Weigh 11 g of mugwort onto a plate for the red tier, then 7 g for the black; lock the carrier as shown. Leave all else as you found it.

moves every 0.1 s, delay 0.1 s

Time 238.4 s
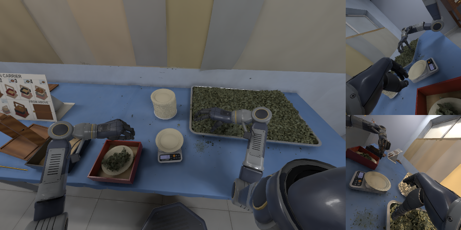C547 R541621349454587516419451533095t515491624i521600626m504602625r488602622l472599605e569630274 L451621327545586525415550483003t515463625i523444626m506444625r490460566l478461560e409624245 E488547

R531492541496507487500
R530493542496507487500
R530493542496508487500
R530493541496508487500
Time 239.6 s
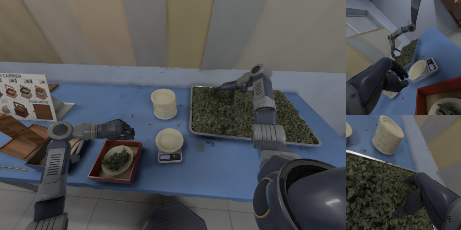C547 R578624397504600505421501561094t515492624i521600626m504602625r488602622l472599605e585595309 L451621327545586526415550483003t515463625i523444626m506444625r490460566l478461560e409624245 E488547

R499534499e498510495
R499530498
R500526498
R500523498i500502499
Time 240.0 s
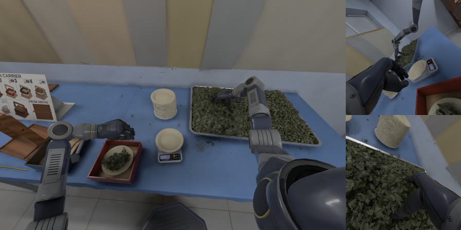C547 R578639397504600505421500561094t515492624i521600626m504602625r488602622l472599605e583599307 L451621327545586526415550483003t515463625i523444626m506444625r490460566l478461560e409624245 E488547

R500514499l500502499
Ri500503499l500503499
Ri500505498
Rm500501500l499502499
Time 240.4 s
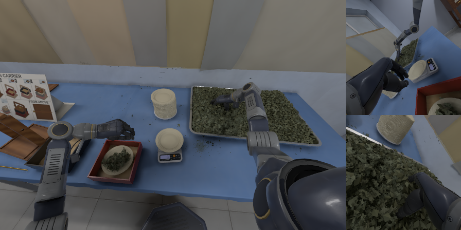C547 R578646397504600506421500561094t515491624i521598626m504602625r488602622l472601604e582601307 L451621327545586526415550483003t515463625i523444626m506444625r490460566l478461560e409624245 E488547

Rt501501501i501505498
Ri501505498
Ri501505497l500499500
Rt500504501i500504498m500498500r500498500l500499501
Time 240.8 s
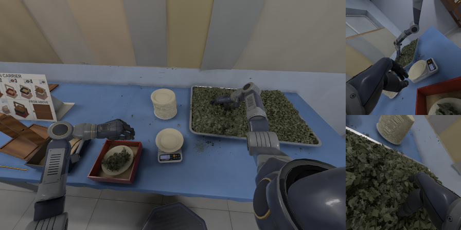C547 R578646397504600506421500561094t515492624i521600626m504602626r488602622l472603603e582601307 L451621327545586526415550483003t515463625i523444626m506444625r490460566l478461560e409624245 E488547

R500500498499500499500t499505500i500500499m500496500r500496500l500499501
R501500498498501497500i500499500m500496500r500496500
R501499498497501496500t500503500m500495500r500496500l500498501
R502499498497500496500t500504500i500502499m500495500r500495500l500496502
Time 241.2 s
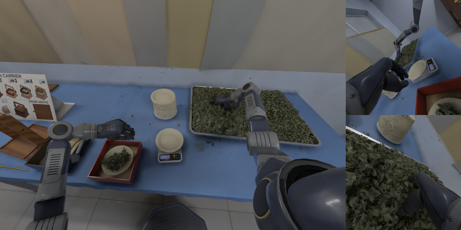C547 R578646397506600504421502561087t515497625i521597627m504599625r488599622l472602604e582601307 L451621327545586526415550483003t515463625i523444626m506444625r490460566l478461560e409624245 E488547

R502500498497500497500t500504500i500503498m500495500r500495500l500495502
R502500498497500497500t500504500i500508498m500495500r500495500l500495502
R502500497497501497500t500504500m500495500r500495500l500495502
R502500497497501497500t500504500m500495500r500495500l500494502
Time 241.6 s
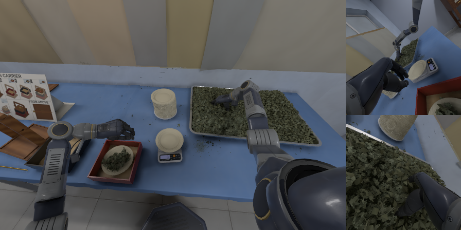C547 R579646396511599500421509561080t515501625i521597627m504593625r488594622l473593608e582599308 L451621327545586526415550483003t515463625i523444626m506444625r490460566l478461560e409624245 E488547

R502500497498500496500t500504500m500495500r499495500l500495501
R501499498498500496500t500504500m500495500r499495500
R501499498497500497500t500504500m500495500r500495500l499500499
R502499497497500497500t500504500m500495500r500495500l499502499
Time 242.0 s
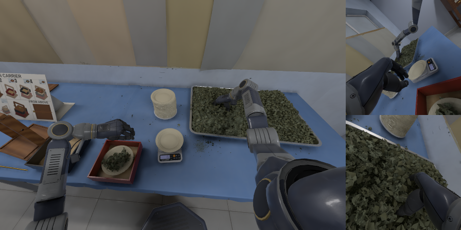C547 R580646395517599496422516561076t515505625i521604625m504588625r487588622l474584611e582598309 L451621327545586526415550483003t515463625i523444626m506444625r490460566l478461560e409624245 E488547

R502499497498501496500t500504500m500495500r500495500l499503498
R502500497498501496500t499504500m500495500r500495500l499503498
R501500498497500497500t499504500m500495500r500495500l499508498
R502499498497500497500t500504500m500495500r500495500
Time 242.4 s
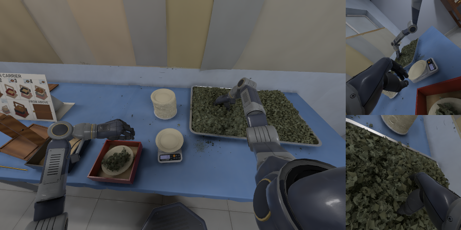C547 R581646394522597492424522561069t515509625i521604625m504582626r487582622l474583611e582597310 L451621327545586525415550483003t515463625i523444626m506444625r490460566l478461560e409624245 E488547

R502500497497500497500m500495500r500495500
R502499497498501497500t500503500m500495500r500495500
R501499497498501496500t500503500m500494500r500495500
R502500497497500496500t500503500m500494500r500495500
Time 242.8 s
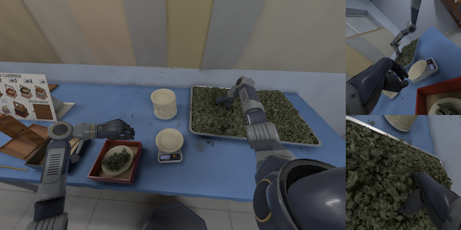C547 R582646394526596488425528560062t515513625i521604625m504577626r487577622l473591609e581595311 L451621327545586525415550483003t515463625i523444626m506444625r490460566l478461560e409624245 E488547

R502500498497500497500t500503500m500494500r500495500
R502500498498500497500t500503500m500494500r500495500
R502499497498500497500t500503500m500494500r500495500
R502499497497501497500t500503500m500494500r500495500
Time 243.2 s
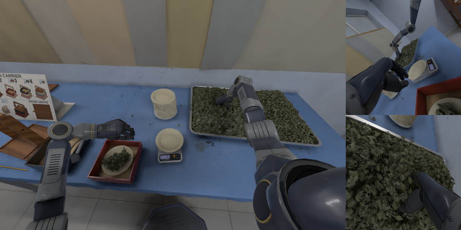C547 R583646393531594484427534559056t515516625i521604625m504570626r487572622l473591609e580593313 L451621327545586525415550483003t515463625i523444626m506444625r490460566l478461560e409624245 E488547

R502500497497501496500t500503500m500494499r500495500
R501500497498500496500t500503500m500494499r500494500
R501500497498500497500t499503500m500494500r500494500
R502499497497500497500t499503500m500495500r500494500
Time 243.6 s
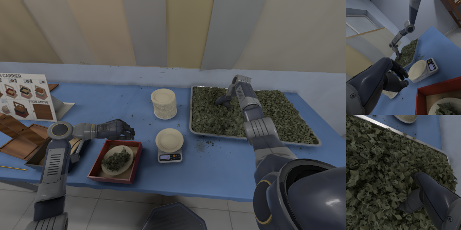C547 R584646392536591480429541558049t516520625i521604625m504563625r488566622l473591609e579592314 L451621327545586525415550483003t515463625i523444626m506444625r490460566l478461560e409624245 E488547

R502500497497501497500t500504500m500495500r500494500
R502500498498501496500t500504500m500494500r500494500
R502500497497500496500t500504500m500494500r500494499
R502499497497500497500t500504500m500494500r500494499
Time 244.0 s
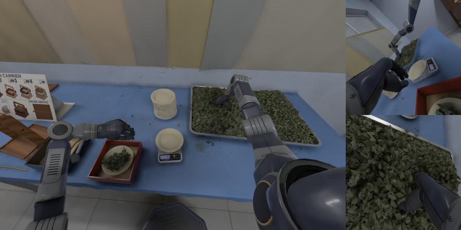C547 R585646392541588476432547557042t515524625i521604625m504557626r488559622l472591609e578590315 L451621327545586525415550483003t515463625i523444626m506444625r490460566l478461560e409624245 E488547

Rt500504499m500494499r500494500
R500499498500500499500t500505499m500494499r500495500
Rt500504500m500495499r500495500
Rr500495500
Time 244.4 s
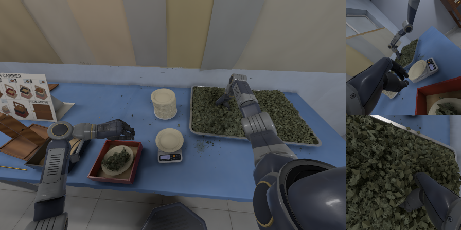C547 R586646391543586474434550556034t515528624i521604625m504550625r488552622l472591609e577589316 L451621327545586525415550483003t515463625i523444626m506444625r490460566l478461560e409624245 E488547

Rt499503500
Rt499504500
hold
Rt500504500r500499499
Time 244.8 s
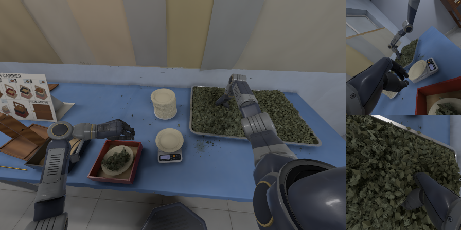C547 R586646391543586474434550555030t515531625i521604625m504547625r487548622l472591609e577589316 L451621327545586525415550483003t515463625i523444626m506444625r490460566l478461560e409624245 E488547

Rt500505500
Rt500505500
Rt500505499m500499500
Rt500506499
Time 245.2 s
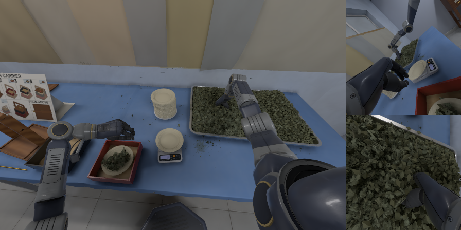C547 R586646391543586474434550555026t515535625i521604625m504547625r487547621l472591609e577589316 L451621327545586525415550483003t515463625i523444626m506444625r490460566l478461560e409624245 E488547

hold
hold
Rt499503500
R500497498t499503500
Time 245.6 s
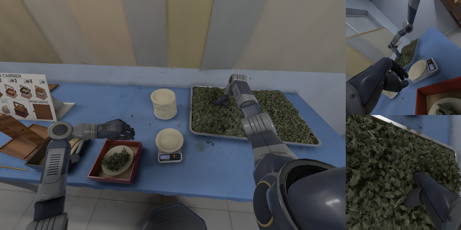C547 R586646391543586474434550555022t516539624i521604625m504548626r487547621l472591609e577589316 L451621327545586525415550483003t515463625i523444626m506444625r490460566l478461560e409624245 E488547

R500488498t499504500
R500480498t499506500
R500476499t499506499
R499475498
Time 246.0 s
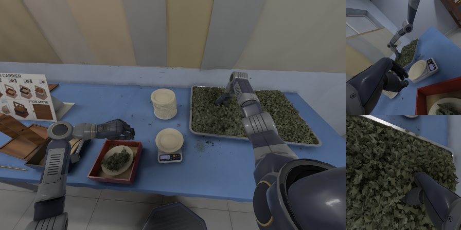C547 R586641391543586474434550555019t516542625i521604625m504548626r487547621l472591609e578588316 L451621327545586525415550483003t515463625i523444626m506444625r490460566l478461560e409624245 E488547

R499475498t500504498i500498501m501498499r500517501
R500476499t501512494i500492502m501495497r500522500l500499500
R500476499t499501500i500496500m500499499r500496500l500495501
R498477498i500496499r500494500l500495500
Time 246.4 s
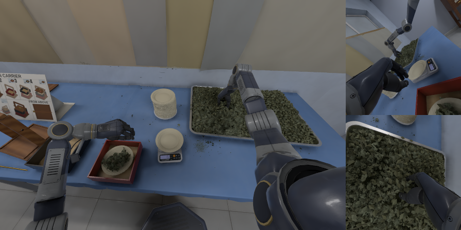C547 R586631391543586474434550556011t516548623i521601626m504547625r487560622l472590609e579585317 L451621327545586525415550483003t515463625i523444626m506444625r490460566l478461560e409624245 E488547

R496479496i500498499m500501501r501493499l500495500
R493482495t498498501i500496500r501493499l501496500
R488486492i500494500r500494500l500495500
R484490490l500495500e502505497
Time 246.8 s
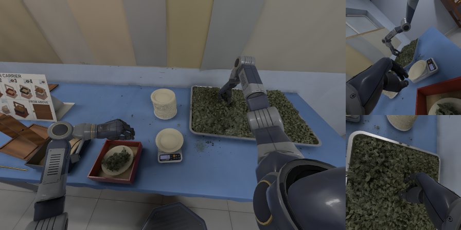C547 R584622390543586474434550556007t516549624i521595625m504546625r488553622l472584609e580582317 L451621327545586525415550483003t515463625i523444626m506444625r490460566l478461560e409624245 E488547

R482494488i500495500r500498500l500496500e502507497
R483495489i500494500l500495500
R489497493l500495500
Ri500495500l500495500
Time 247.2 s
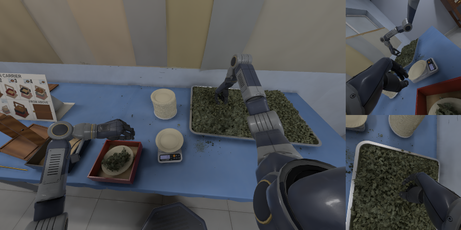C547 R577618386544586474434550556004t516549624i521588625m504546625r487547622l472578609e581586316 L451621327545586525415550483003t515463625i523444626m506444625r490460566l478461560e409624245 E488547

Ri500495500l500495500
Ri500495500l500495500
Ri500495500l500495500
Ri500495500l500495500
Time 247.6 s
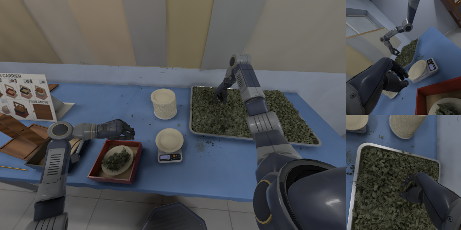C547 R576619385543586474434550555000t517549624i521581625m504546625r487547622l472571609e581586315 L451621327545586525415550483003t515463625i523444626m506444625r490460566l478461560e409624245 E488547

Ri500495500l501495500
Ri500495500l501495500
Ri500495500l500495500
Ri500495500l500495500
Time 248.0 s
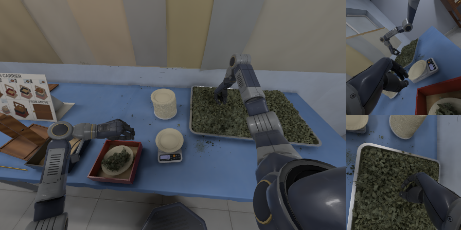C547 R576618385543586474434550555000t517549624i521575625m504546625r487547622l472565609e581586316 L451621327545586525415550483003t515463625i523444626m506444625r490460566l478461560e409624245 E488547

Ri500495500l500494500
Ri500495500l500494500
Ri500495500l500494500
Ri500495500l501494500
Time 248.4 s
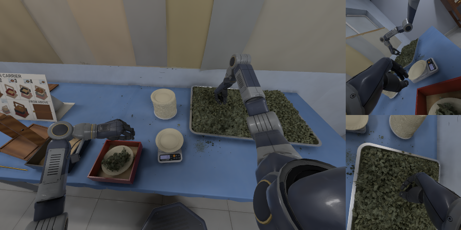C547 R576618385543586474434550555000t517549624i521569625m504546625r487547622l472558609e581586316 L451621327545586525415550483003t515463625i523444626m506444625r490460566l478461560e409624245 E488547

Ri500495500l501494500
Ri500495500l501495500
Ri500495500
Ri500495500
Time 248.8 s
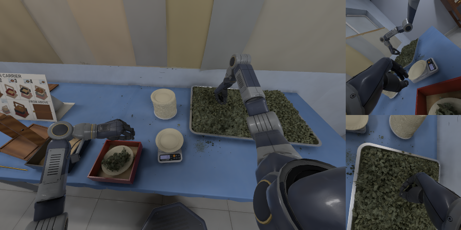C547 R576618385543586474434550555000t517549624i521563625m504546625r487547622l472550610e581586316 L451621327545586525415550483003t515463625i523444626m506444625r490460566l478461560e409624245 E488547

Ri500494500
Ri500494499
Ri500493499
Ri500492499
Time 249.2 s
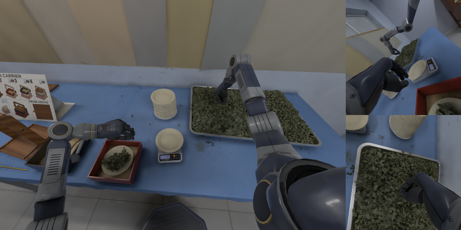C547 R576618385543586474434550555000t516548624i521558626m504546625r487547622l473549610e581586316 L451621327545586525415550483003t515463625i523444626m506444625r490460566l478461560e409624245 E488547

Rt499500500
Ri500491499
Ri500491498
Rt499502499m500501500
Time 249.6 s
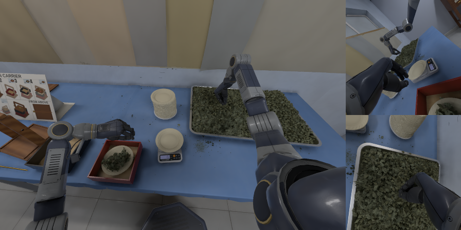C547 R576618385543586474434550555000t516546625i522556627m504545625r487547622l473549610e581586316 L451621327545586525415550483003t515463625i523444626m506444625r490460566l478461560e409624245 E488547

Rt500515495i499489496m500498499
Rt502526489i498484493m500495497
Rt503533483i497480490m501493496
Rt503531484i497479491m501494496
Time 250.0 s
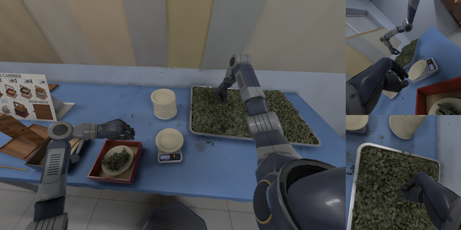C547 R576618385543586474434550555000t516549624i523555627m503544624r487547622l473549610e581586316 L451621327545586525415550483003t515463625i523444626m506444625r490460566l478461560e409624245 E488547

hold
Rm501496498
hold
Rt505522488
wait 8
Rt501488503i499497499m500508503r500504500l500504500
Rt500487502i500498500
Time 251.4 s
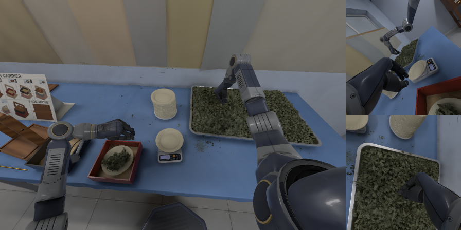C547 R576618385543586474434550555000t514556621i522554627m504542623r487547622l473549610e581586316 L451621327545586525415550483003t515463625i523444626m506444625r490460566l478461560e409624245 E488547

Rt503513493i499485494m501499500r500499500l500499500
Rt503525487i497478491m500498500
Rt503522490m500498500
R498499500501500502500t502510497i497490496m499509504r499508502l497507502
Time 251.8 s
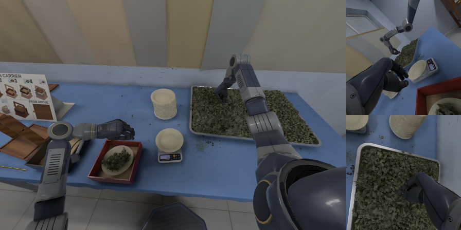C547 R576618385543586474434550555000t514555621i522553626m504540621r487547622l473549610e581586316 L451621327545586525415550483003t515463625i523444626m506444625r490460566l478461560e409624245 E488547

R496499501502499503500t501473507i501520503m498532508r497532504l494529502
R495499501503498504500t499448505i500542501m498555506r497548501l497542498
R494499502503498504500t497440504i499544499m499553506r499542497l501536495
R495500502503498504500t501458499i498525498m501534499r503524496l503520494
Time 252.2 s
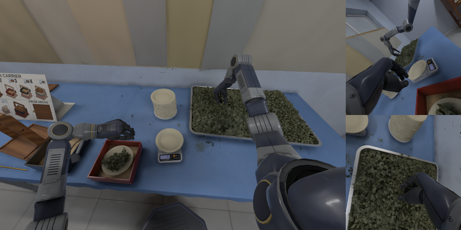C547 R574618386539589477430545556042t513524628i522582629m502579629r484586626l467584611e581587315 L451621327545586525415550483003t515463625i523444626m506444625r490460566l478461560e409624245 E488547

R495500502503499505500t502478496i499512497m502515497r503510497l503512495
R495499501503499505500t502490498m501507498l503507496
R495499501503498504500
R495500502503498504500
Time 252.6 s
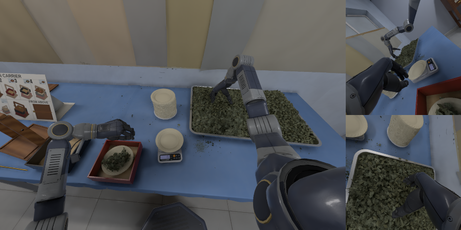C547 R571619388534592482426538556094t515492624i521601626m504601625r487602622l472599605e581589314 L451621327545586525415550483003t515463625i523444626m506444625r490460566l478461560e409624245 E488547

R495500502503499504500
R495499502503499504500
R495499501503498504500
R495500501503498504500
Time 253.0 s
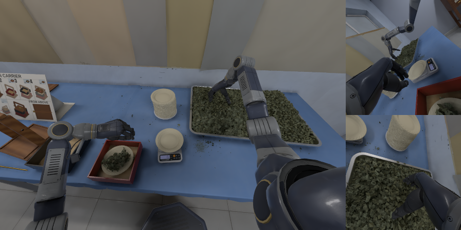C547 R569619390528595487423530556095t515492624i521602625m504602625r487602621l473598605e581590314 L451621327545586525415550483003t515463625i523444626m506444625r490460566l478461560e409624245 E488547

R495500502503499505500
R494499502504499505500
R495500502503499504500
R495500502503498504500
